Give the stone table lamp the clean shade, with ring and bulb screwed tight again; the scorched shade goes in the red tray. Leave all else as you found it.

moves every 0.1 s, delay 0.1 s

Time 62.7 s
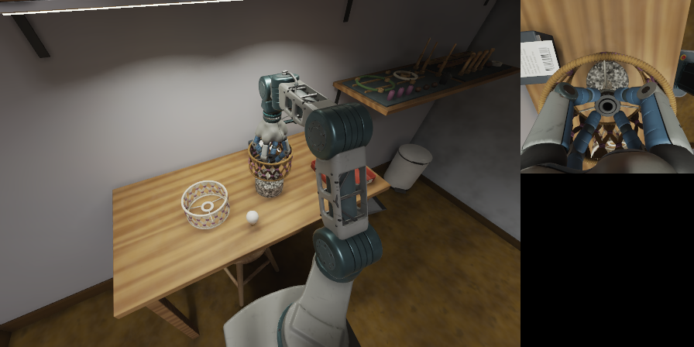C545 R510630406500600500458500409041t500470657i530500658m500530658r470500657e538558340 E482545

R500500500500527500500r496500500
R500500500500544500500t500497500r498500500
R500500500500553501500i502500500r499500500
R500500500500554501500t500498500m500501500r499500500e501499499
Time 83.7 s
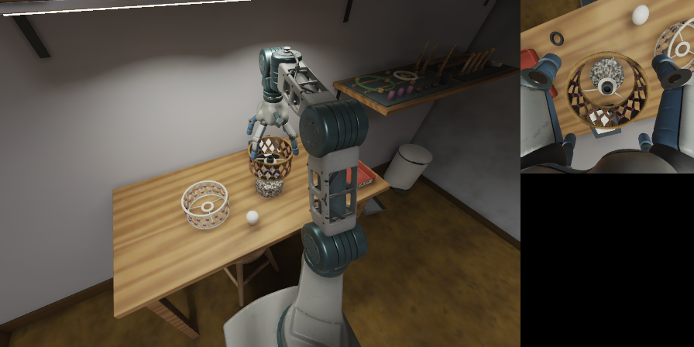C545 R510613406500600501419500559161t500385644i615500645m500614645r385500644e534556338 E482545

Ri511500492m500512492
hold
hold
R500507500t500506503i495500503m500495503r505500503
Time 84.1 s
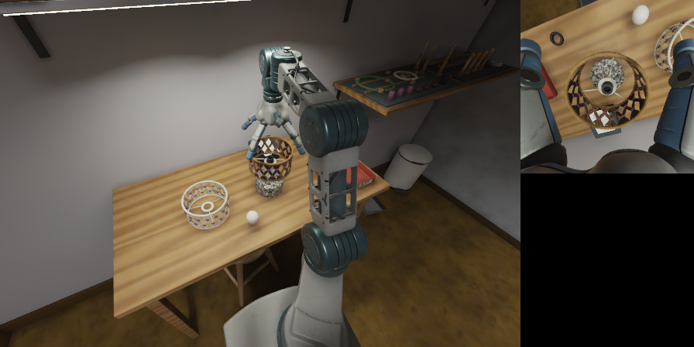C545 R510613406500600501419500559161t500379639i621500639m500622640r379500640e534556338 E482545

R500515500
R500517500t500506504i494500504
R500514500t500502501i495500503m500495502r505500502
R500511500t500502502i498500502m500499501r501500501
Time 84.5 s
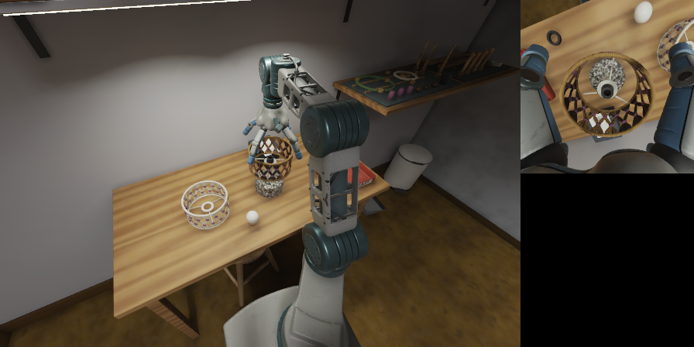C545 R510619406500600501419500559161t500386644i615500643m500616643r384500643e535556338 E482545

R500508499t500507504i493500505m500494505r506500505
R500504500t500502501i498500501m500497502r503500502
Rt500505503i492500505m500490506r510500506
Rt500497498i501500499m500500499r500500499
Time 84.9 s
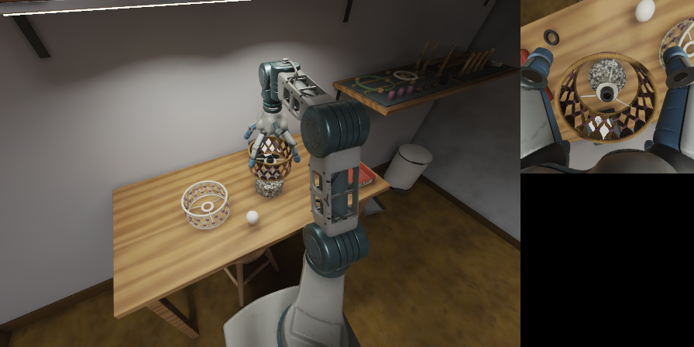C545 R510622406500600501419500559161t500391647i610500647m500609648r391500648e535556338 E482545

R500500500t500497498m500502498r498500498
hold
Rt500511508i487500509m500488508r512500508
Ri486500509m500488508r512500508
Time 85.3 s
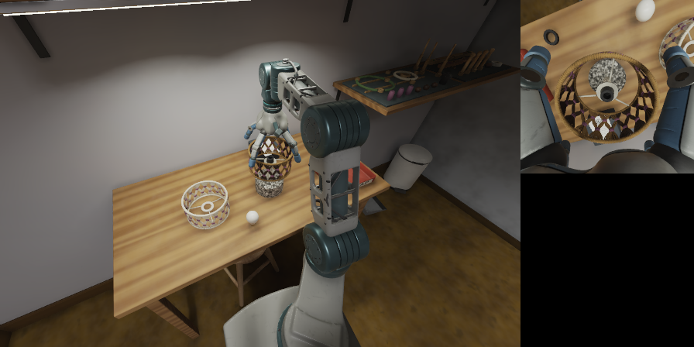C545 R510622406500600501419500559161t500390646i610500647m500610646r390500646e535556338 E482545

Rt500512508i486500509m500488508r512500508
Rt500512506i486500506m500489507r511500507
Rt500512504i488500504m500490505r510500505
Rt500510503i489500502m500490503r510500503
